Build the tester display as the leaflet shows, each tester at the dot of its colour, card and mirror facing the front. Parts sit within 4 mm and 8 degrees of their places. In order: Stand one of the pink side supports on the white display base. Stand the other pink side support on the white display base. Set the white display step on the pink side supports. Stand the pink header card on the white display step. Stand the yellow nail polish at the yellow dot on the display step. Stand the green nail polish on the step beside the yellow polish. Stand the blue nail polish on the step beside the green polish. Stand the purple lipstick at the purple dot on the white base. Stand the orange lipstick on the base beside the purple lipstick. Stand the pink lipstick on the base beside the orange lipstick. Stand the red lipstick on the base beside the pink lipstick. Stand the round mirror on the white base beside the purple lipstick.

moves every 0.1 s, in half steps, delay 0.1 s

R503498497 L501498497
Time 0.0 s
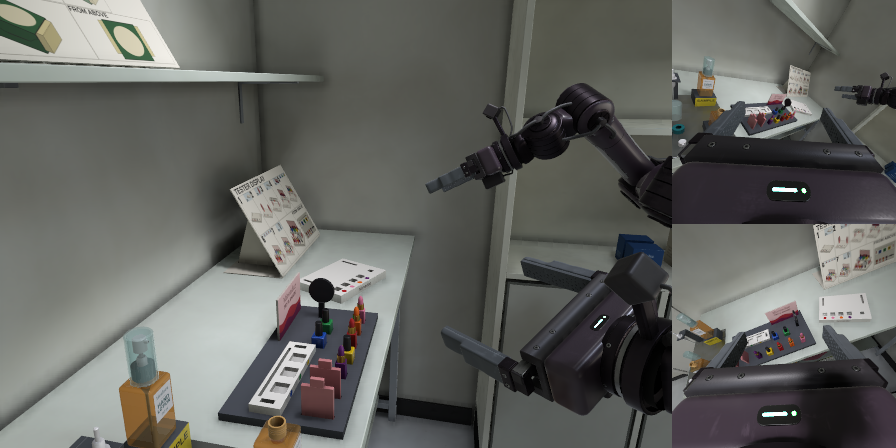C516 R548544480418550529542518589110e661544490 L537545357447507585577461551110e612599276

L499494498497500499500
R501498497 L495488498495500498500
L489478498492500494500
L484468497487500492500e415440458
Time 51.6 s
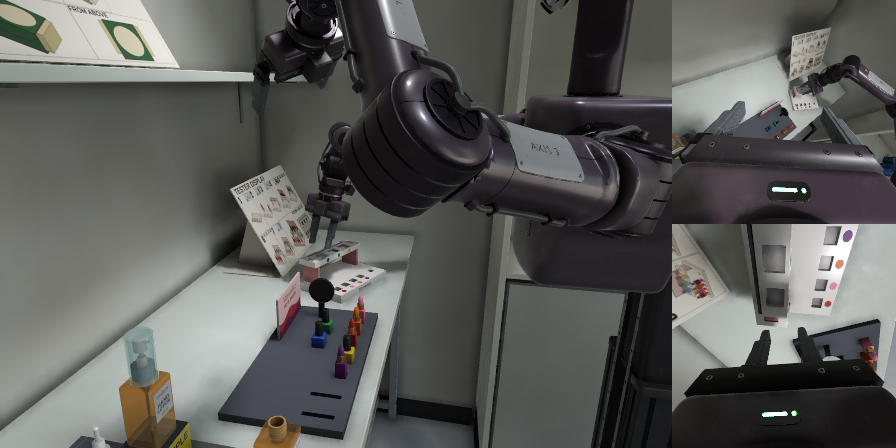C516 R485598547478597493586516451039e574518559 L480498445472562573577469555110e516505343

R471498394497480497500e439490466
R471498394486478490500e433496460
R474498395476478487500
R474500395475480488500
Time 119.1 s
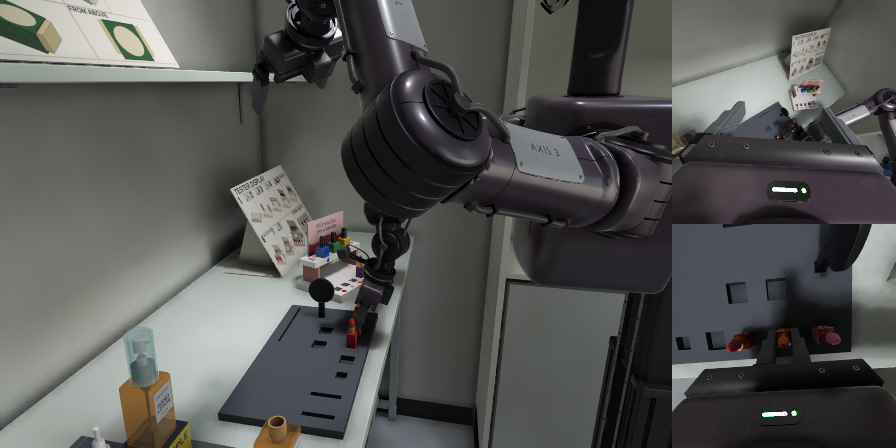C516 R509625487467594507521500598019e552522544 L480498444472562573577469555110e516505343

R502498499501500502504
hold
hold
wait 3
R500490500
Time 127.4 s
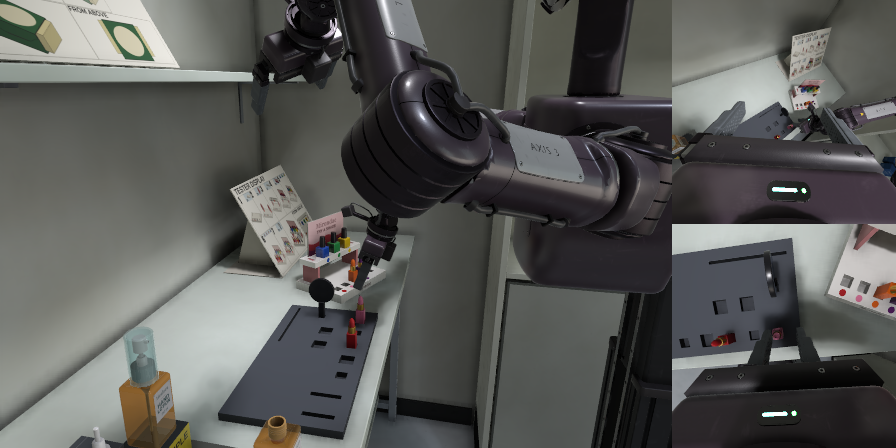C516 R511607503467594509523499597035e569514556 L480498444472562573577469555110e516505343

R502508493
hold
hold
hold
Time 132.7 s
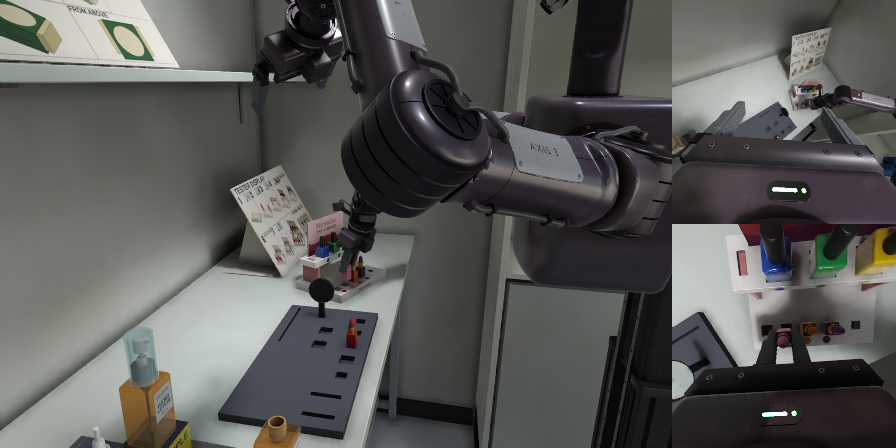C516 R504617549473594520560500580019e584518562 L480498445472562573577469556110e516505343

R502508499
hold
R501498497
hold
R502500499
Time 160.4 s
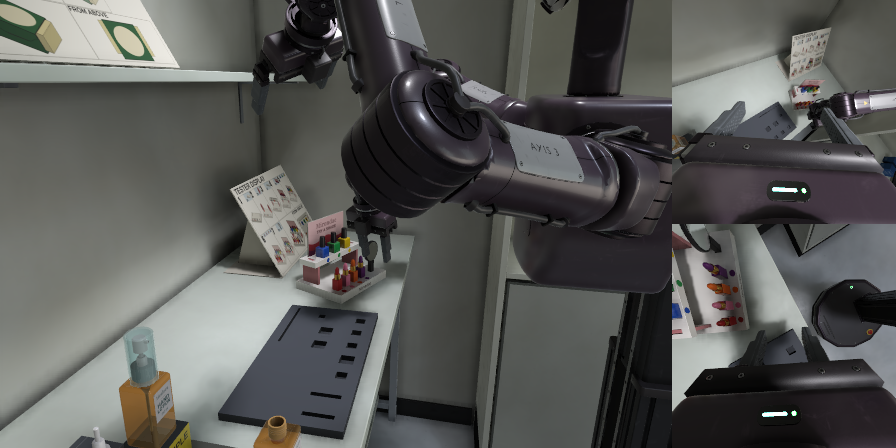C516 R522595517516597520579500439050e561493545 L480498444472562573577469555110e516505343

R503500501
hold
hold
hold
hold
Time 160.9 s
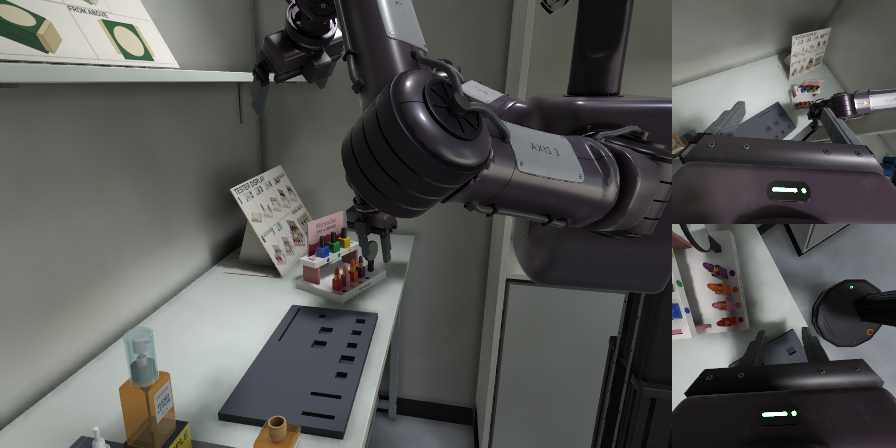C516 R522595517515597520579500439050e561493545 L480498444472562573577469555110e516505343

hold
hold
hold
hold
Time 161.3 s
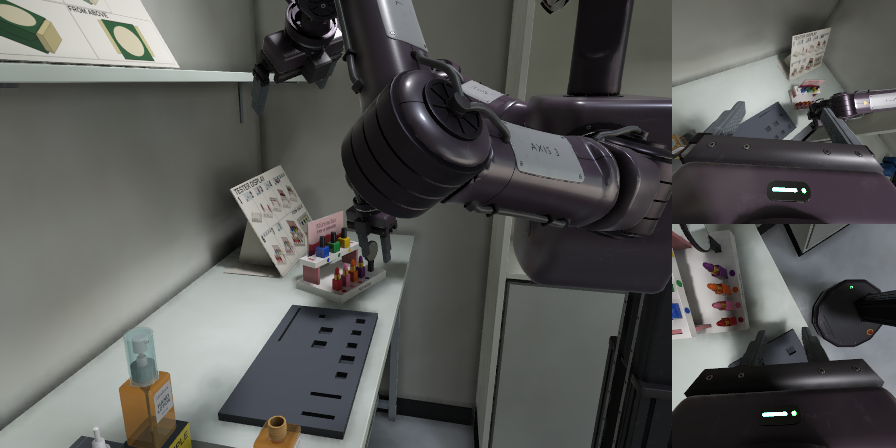C516 R522595517515597520579500439050e561493545 L480498444472562573577469555110e516505343

hold
hold
hold
hold
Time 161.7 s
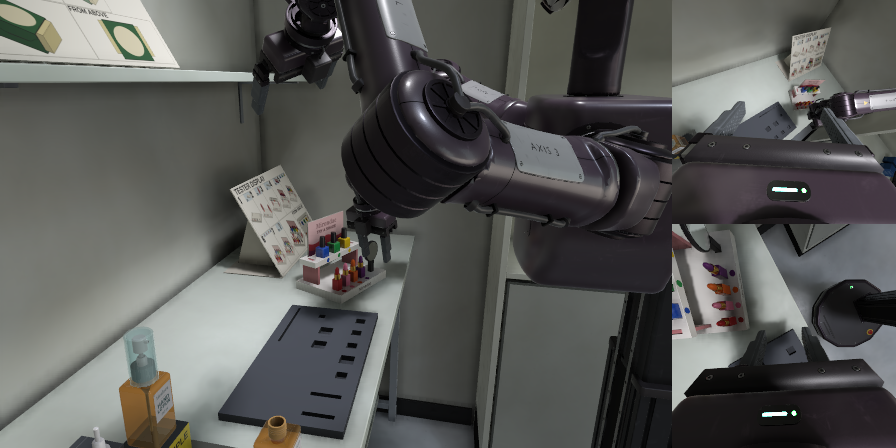C516 R522595517515597520579500439050e561493545 L480498444472562573577469555110e516505343

done
